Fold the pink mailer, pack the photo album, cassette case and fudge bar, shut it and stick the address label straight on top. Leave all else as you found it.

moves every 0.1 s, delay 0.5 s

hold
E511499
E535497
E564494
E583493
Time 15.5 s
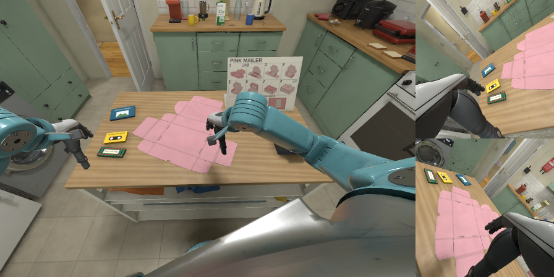C551 R507603337500600500460500592096t515488623i521606624m504606625e582588309 L410593320500600500540500408096t515512623i521394624m504394625e385576241 E476551

E580493
E555495
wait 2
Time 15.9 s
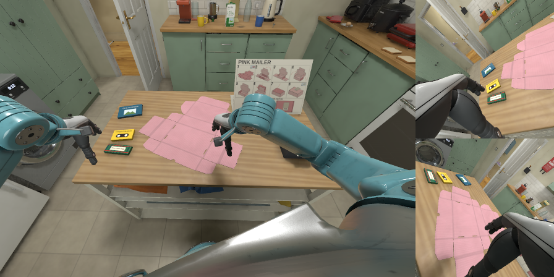C550 R515603336500600500468500595096t515488623i521606624m504606625e587589302 L417593326500600500532500405096t515512623i521394624m504394625e386576250 E481550

hold
hold
hold
hold
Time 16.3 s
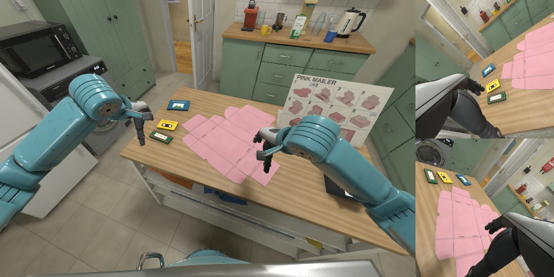C549 R545604326500600500498500600096t515488623i521606624m504606625e604589272 L449594347500600500502500400096t515512623i521394624m504394625e396577283 E499549

hold
B503503493
B509509480
B516515465
B523521452
B528525441
B531527433
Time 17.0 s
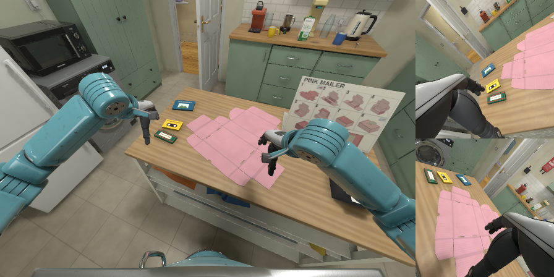C548 R547604325500600500500500600096t515488623i521606624m504606625e605589270 L451594348500600500500500400096t515512623i521394624m504394625e397577285 E500549

B533529430
B533529430
B532527433
B528525440
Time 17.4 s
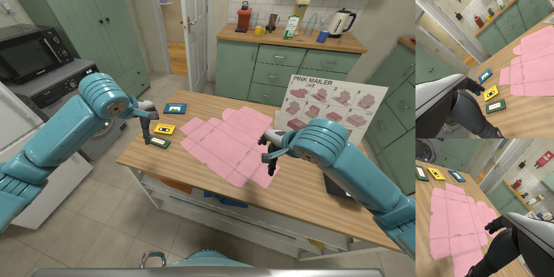C548 R547603325500600500500500600096t515488623i521606624m504606625e604589269 L451594348500600500500500400096t515512623i521394624m504394625e397577289 E500549

B523521450
B517515463
B510509477
hold
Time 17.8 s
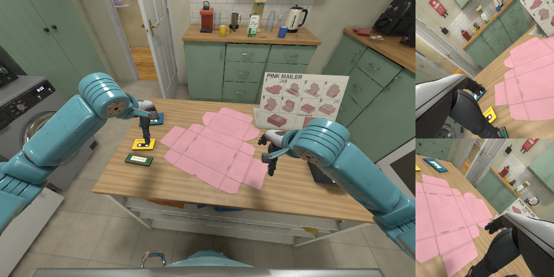C548 R547604325500600500500500600096t515488623i521606624m504606625e605589270 L451594348500600500500500400096t515512623i521394624m504394625e397577286 E500549

hold
hold
hold
hold
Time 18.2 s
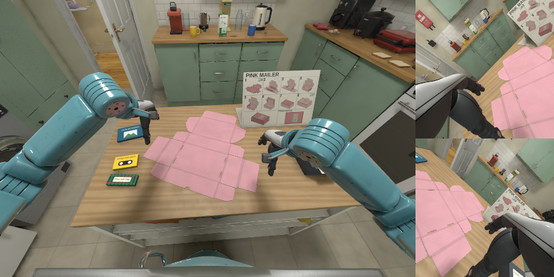C548 R547604325500600500500500600096t515488623i521606624m504606625e605589269 L451594348500600500500500400096t515512623i521394624m504394625e397577285 E500549

hold
hold
hold
Li499500500m500508500
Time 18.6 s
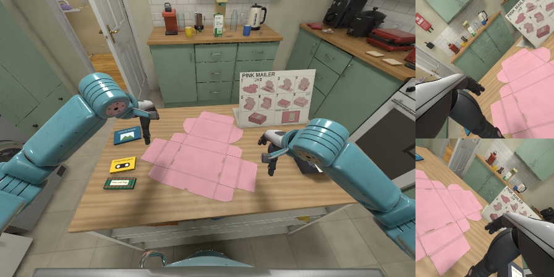C548 R547604325500600500500500600096t515488623i521606624m504606625e605589270 L451594348500600500500500400096t515512623i521394624m504394625e397577286 E500549

Li497500500m500530494
Li495500500m501553474
Li495500500m502550454
Lm501529458
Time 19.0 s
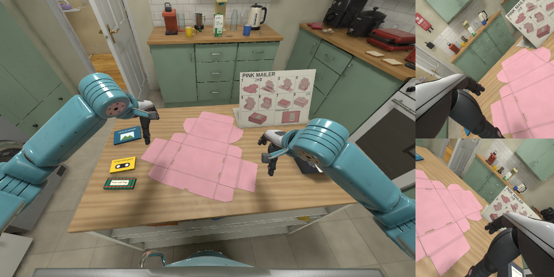C548 R547604325500600500500500600096t515488623i521606624m504606625e605589270 L451594348500600500500500400096t515512623i521394624m504394625e397577286 E500549

Lm501509477
Lm501501492
Lm500500497
hold
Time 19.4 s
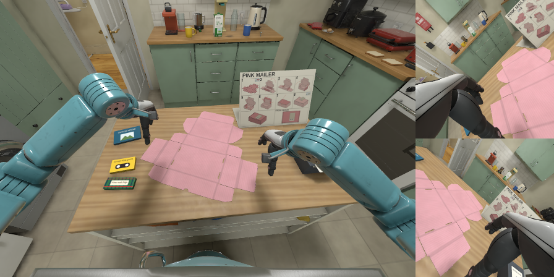C548 R547604325500600500500500600096t515488623i521606624m504606625e605589270 L451594348500600500500500400080t515512623i517395624m505439609e397577285 E500549

hold
hold
hold
hold
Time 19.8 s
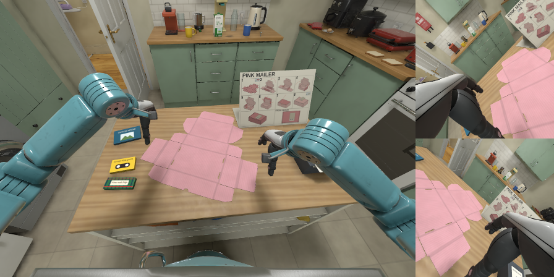C548 R547604325500600500500500600096t515488623i521606624m504606625e605589270 L451594348500600500500500400072t515512623i515395624m506456575e397577285 E500549

Ri499500500m500490500
Ri497500500m500466493
Ri495500500m501445471
Ri495500500m502452457
Rm502475462
hold
Rm500498493
Rm500499495
hold
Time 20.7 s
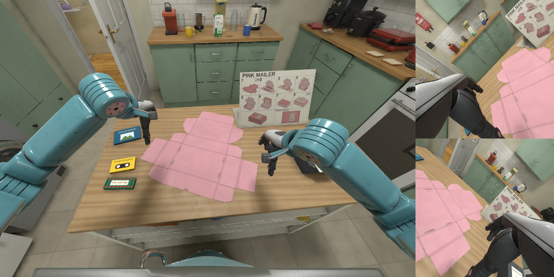C548 R547604325500600500500500600085t515488623i518605624m504569616e605589270 L451594348500600500500500400072t515512623i515395624m506456574e397577285 E500549

hold
hold
hold
R496504499500495500500t500502501i500498501 L497505500500508500500t500498501i500502501
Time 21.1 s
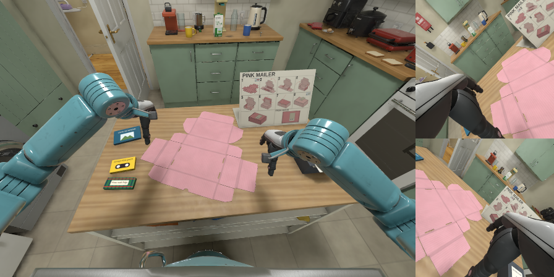C548 R547604325500600500500500600072t515488623i515605624m506544578e605589270 L451594348500600500500500400072t515512623i515395624m506456574e397577285 E500549

R491507498501490500500i500496502 L494510500501516499500i500504502
R489508497501488501500i500494502 L492513499501519499500i500506502
R490508497501488501500t500508502i500487503m500500498 L492512499501519499500t500492502i500513503m500500499
R491509497501488501500t500505501i500497500m500501500 L493512500501519499500t500495501i500503500m501500500
R490509497501487501500t500507502i500495501m500500499 L493513500501520499500t500492502i500505501m500500499
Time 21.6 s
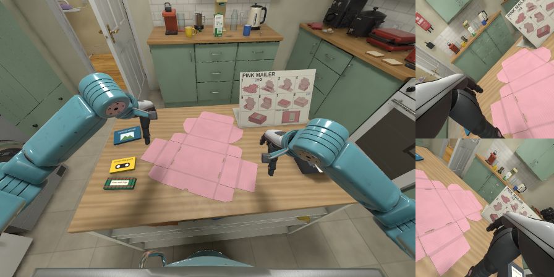C548 R547604325500600500500500600072t515488623i515605624m506543574e605589270 L451594348500600500500500400072t515512623i515395624m506456574e397577285 E500549

R489508497501487501500t500517503i500486502m500500498 L492512500501520499500t500483503i500514502m500500497
R489509497501488500500t500501499i500498499m500500501 L491512500500519499500t500500499i500502499m500500501
R490509497501488500500i500504498 L492512500500519499500t500503498i500496498
R490509498501488501500t500495498i500508498 L493513500501519499500t500504498i500492498m500500502
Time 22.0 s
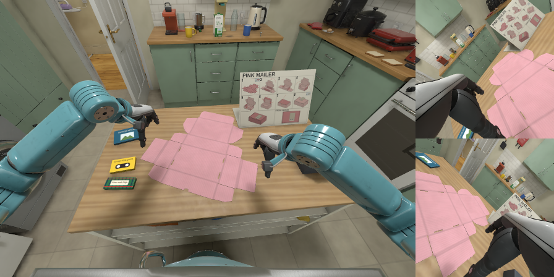C548 R544606324499600501487499599067t515490624i515600625m506543574e606589268 L449598348501600501478501402067t515510624i515400625m506456574e390577279 E500549

R490508498501488501500t500500499i500500499 L493513500501519499500t500500499i500500499
R489508497501488501500t500504500 L493512500501519499500t500497500i500504500
R489508497501488501500t500504500i500496499 L493512500501520499500t500496500i500504499
R490508497501487501500t500504498i500495494 L492512500501520499500t500496499i500504495
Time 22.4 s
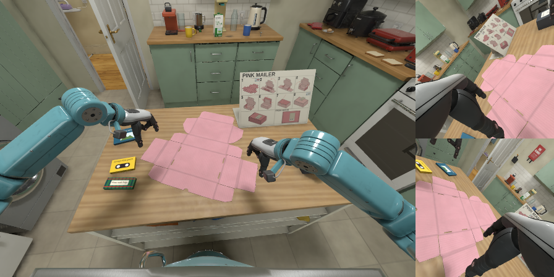C548 R539610323498600502467497594046t515504627i515586628m506544573e607589265 L445604348502600501448502414046t515496627i515414628m506456572e386576275 E500549

R490509498500487501500t500504497i500496494 L492512500500520499500t500497497i500504493
R490509498500488501500t500505493i500496492 L492512500500519499500t500496494i500504492
R490508497501488501500t500504493i500498494 L493513500501519499500t500496493i500503494
R490508497501488500500t500503494i500496493 L493513500501519500500t500497494i500504493
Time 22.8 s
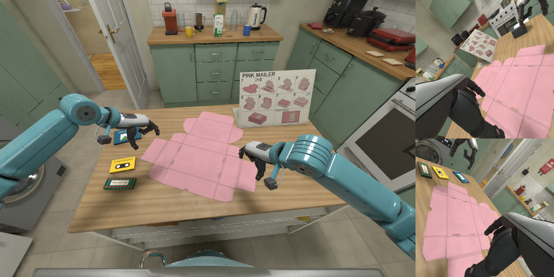C548 R534614322497600503451496587052t515500625i515591625m506544575e608589264 L442609348504600501427504432052t515500625i515409626m506456574e384575273 E500549

R490508497501488500500t500506494i500497499 L493513500501520500500t500495491
R489509498501488501500t500510498i501492499m500500497 L493512500501520499500t500493498i500505499m500500499
R490508498501488501500t499501497i500499497m500500499 L492512500501519499500t499498497i500501497m500501500
R490508497501488501500t500502493i500498493m500500501 L492512500501519500500t501496494i501503496m500500501
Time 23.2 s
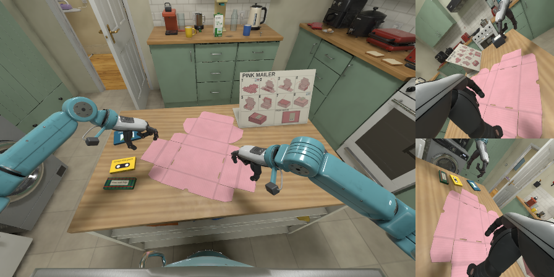C548 R530618321495600503436495576043t515507621i515585619m506544575e608589264 L439614348506600501411506455044t515494622i515415618m506456574e386576274 E500549

R489508497501488501500i500500495 L493512500501520500500t501498493
R490508498501488501500t501502495i501498497m500500501 L494512500501518500500t501497495i501502498
R494505499t500501500i500500499 L496507500500511500500t500499499i500501499m500500499
R498502499500497500500t501505499i501496499m500500498 Lt500493499i500506498m500500497
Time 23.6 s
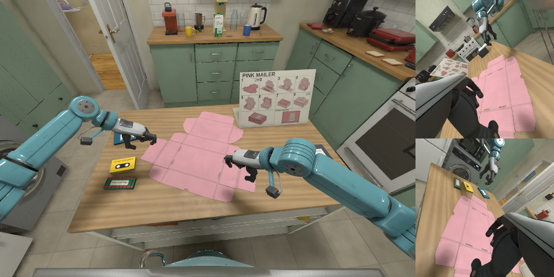C548 R526621320494600504423493564033t516514614i516579614m506544574e607589266 L436619347508600500402508483035t516488613i515420612m506456574e390577279 E500549

Rt501501499i500499500m500500499 Lt500499500i500501500m500500499
L500500500m500500501
Rt500499500m500500501 L500501500500500500500
hold
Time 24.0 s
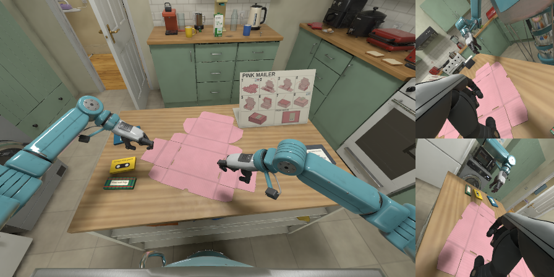C548 R521624319493600504414491551030t515516607i516577608m506544575e606589267 L434624347509600499401509507030t516484607i516423608m506456575e395576285 E500549

L500500500
R500502500 L500502500
R500510500e501509501 L500510500e504516500
R500519500499500500500e501518502 L500519500e507530500
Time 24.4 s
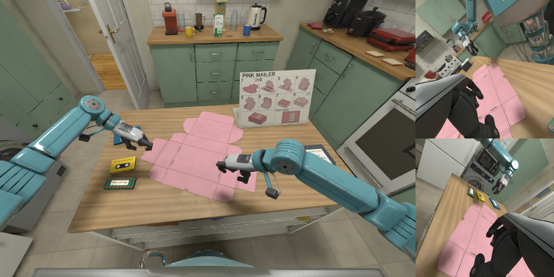C548 R521625319492600504412491547026t516519606i517575607m506544573e606589268 L433625347509600499401509514025t516481607i516426607m506456573e396576286 E500549

R500524500e501524502 L500526501e507536500
R500524501e501524501 L500525501e505533500
R500523500e501523501 L500522500e504531500
R500516500e502521503 L500515500e501528500
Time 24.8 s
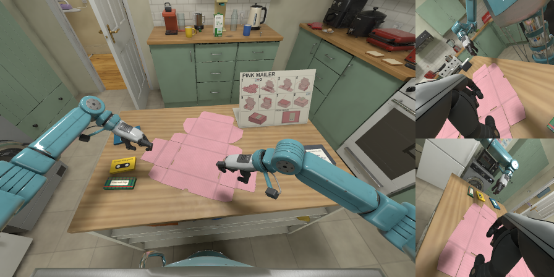C548 R521625319492600504412491547027t516518607i516575607m506544574e606589268 L433625347509600499401509514027t516482607i516425608m506456574e397576286 E500549

R500507500e502513503 Le501519500
R500501500501500500500 L500501500
hold
hold
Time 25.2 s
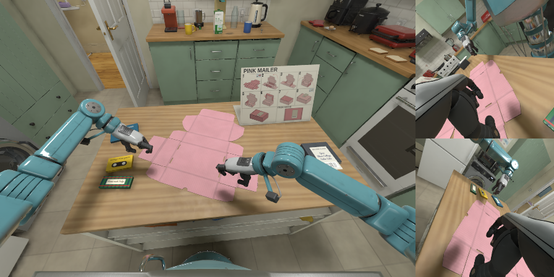C548 R521627316492600503412492547027t516518607i516576607m506544574e606590266 L433627345509600498401509514027t516482607i516425608m506456574e399581283 E500549

hold
hold
R503521497 L504521496
R505540495 L507540493
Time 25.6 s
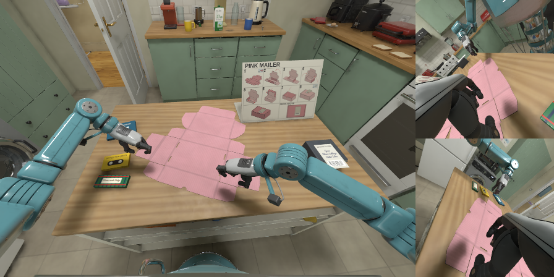C549 R521625314492600504412492547027t516518607i516576607m506544574e606590265 L433625343509600499401509514027t516482607i516425608m506456574e400583281 E500549

R506547494499500500500 L508548492
R505542496 L507542494
R502532497 L505532496
R500521499 L503521498501500501500
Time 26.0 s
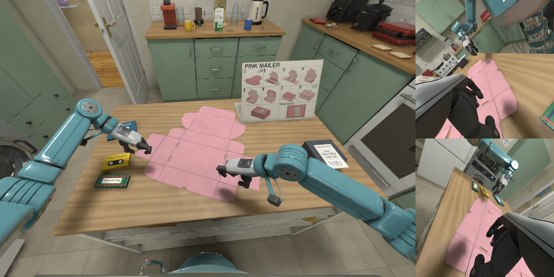C548 R521625314492600504412491547027t516518607i516576607m506544574e606590265 L433625343509600499401509514027t516482607i516425608m506456574e400583281 E500549

R499510500 L501510499
R500507500
R500507500
hold
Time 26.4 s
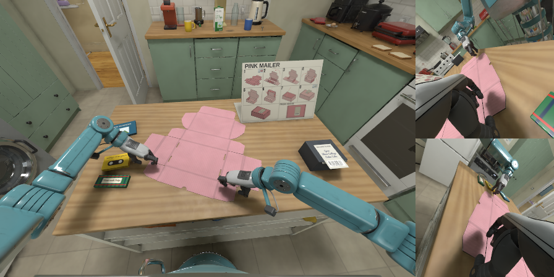C548 R523642312492600503412492547027t516518607i516576607m506544574e606593259 L436642340509600498401509514027t516482607i516425608m506456574e404589279 E500549

hold
R496505501 L503504498
R493503502t501498501 L506503497i499499500
R491502502 L508502497
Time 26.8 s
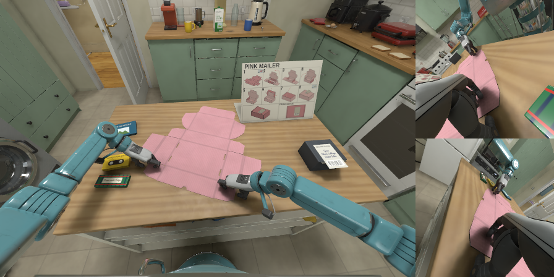C548 R523646313493600504412492547027t516518606i516576607m506544574e605595259 L436646341508600500401508514027t516482606i516425608m506456574e405590279 E500549

R491501502 L508501497
R493497501 L507496497
R495491501 L505490498
R493483502t501502499 L507483498
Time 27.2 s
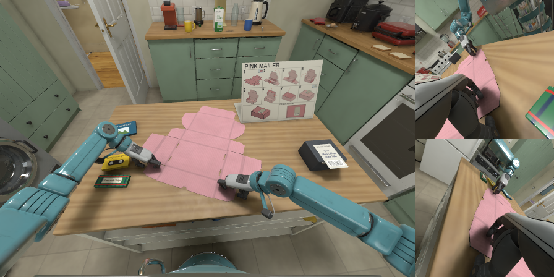C548 R522646313493600504412492547027t516518606i516576607m506544574e605595259 L437646340508600500401507514027t516482606i516425607m506456574e404590279 E500549

R490478503t500503498 L510480497
R483478505t500504498 L515480495t501497498
R478478506t499501500i500498501 L521481493499500498500t501500500i500503500
R474481507502500504500t500507499i500496499m500500499 L525484491498500496500t500495500i500504499m500500499
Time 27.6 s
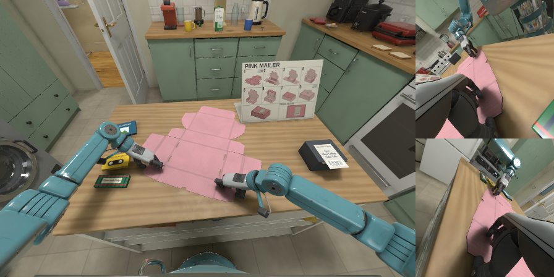C548 R520646313493600503412493547029t516516607i516576607m506544574e603596260 L439646339507600499401507514029t516483607i516424607m506456574e405591277 E500549

R472485508503500506500t500510498i500495499m500500497 L527489491498500494500m500500498
R472491508503500508500t501510498i500498499 L526495491498500492500m500500497
R473499508503500508500m500500497 L524502491497500491500t501493500m500500497
R476507507503500508500t502510498i500499500 L522508492497501491500t501492499i500502500
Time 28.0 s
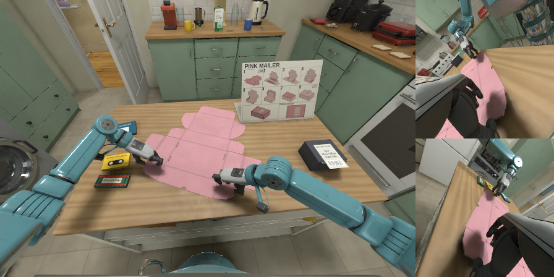C548 R517638314494600503412493546033t516512609i516576607m506544574e602595263 L442637338507600500401507514032t516487608i516424607m506456574e403591277 E500549

R479513507502500508500i500498500 L522512493497501491500t502494499i500503500m500500498
R482515507502500508500t502503500i501496500m500500499 L520515493497501491500t502496499i501505499
R484515506503500507500t501499501i500495499m500500499 L518515494497500491500t501501501i501505499m500500498
R482507505504500508500t501503500i501495499m500500498 L518507494498500491500t501498500i501505499
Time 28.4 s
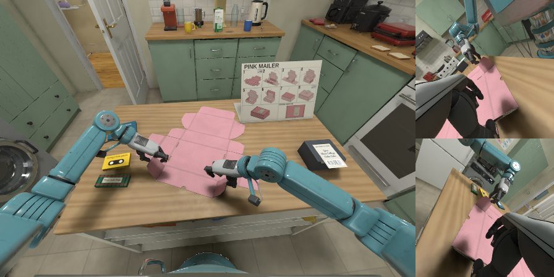C548 R509629318489599507412487546032t514511608i517571607m506544572e597596269 L449629337512599500402512513030t515487608i517427607m506456573e403591277 E500549

R483508503504500507500t500502500i500498500m500500499 L517508493499500492500t500498500i500502500
R483513504504500507500t501502500i500498501 L517513494499500493500t500498500i500502501m500500501
R484518505503500506500t501502500i500498501m500500501 L515518495499500494500t500498500i500502501
R487522504502501504500t501503500i501497500 L512522496499500496500t500497500i500503500
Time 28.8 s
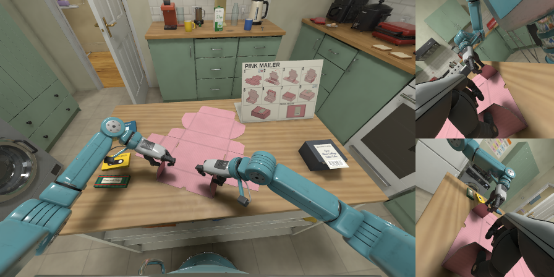C549 R499631319479597510414476545018t516523606i517568607m506544570e592599267 L459631332524597497404524513018t516477605i517432606m506456570e406595273 E500549

R491523502t501504499i501496499 L509523497500500498500t501496499i501504499
R495516501t500505499i500496499 L505516498t501495499i501504499
R499504501t500505499i500496499m500500499 L501505499t501495499i501504499m500500499
R502485500499499497500t501506499i501496499 L498485500500500503500t501495499i500504499
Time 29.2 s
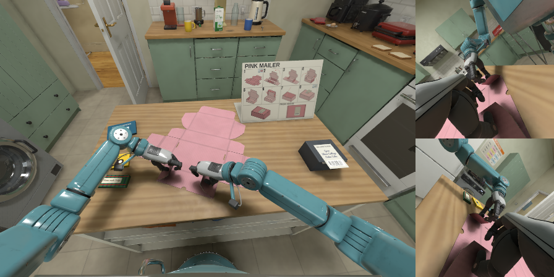C548 R492635321469594516417466544014t517526606i518565607m506544569e587602265 L467635330534594495407534513014t517474605i518435606m506456569e410599271 E500549

R504464500497499495500t500500502i499503502m500500505 L495464502500500506500t501500502i499497502m500501504
R508452498496499492500t500498502i499505502 L491452503502501509500m500500505
R512455496496499490500t500496502i499506502 L489455503502502510500t500504502i499494502
R517469495496497489500t500497500i499504500 L483469505503504511500
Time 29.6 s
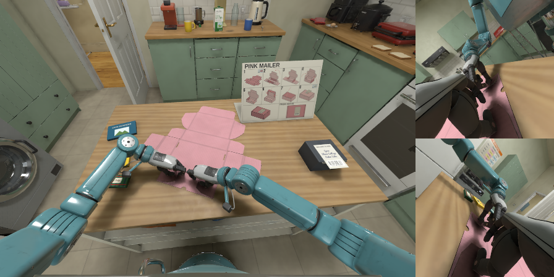C548 R489642323467593517418463544008t517529605i518560606m506544569e584605264 L470642329537593496408537513008t517471605i519440606m506456570e413601270 E500549

R522483493496494488500t500497500 L478484507504506512500i500497500m500500501
R524493492497493487500t500496500i500504500 L476493507505507512500t499504500i499496500
R524497491497493487500i500502500 L476497507505507512500t499503500i499498500
R524499491496493487500t499495500i499504500 L475499506504507512500t499505500i499495500
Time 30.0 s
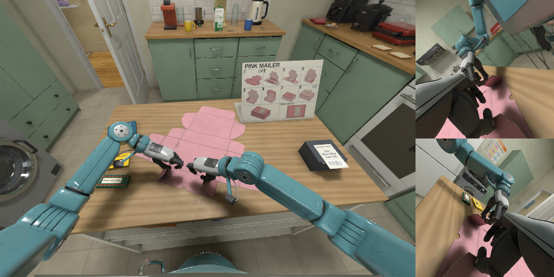C548 R491627322476596513415472544008t517531606i518563607m506544573e585602268 L467627329527596497405527514007t518469606i518438607m506457573e409598272 E500549

R522499492496493487500i499503500 L477499506504506512500
R514499495498495492500 L485499504503504507500
hold
hold
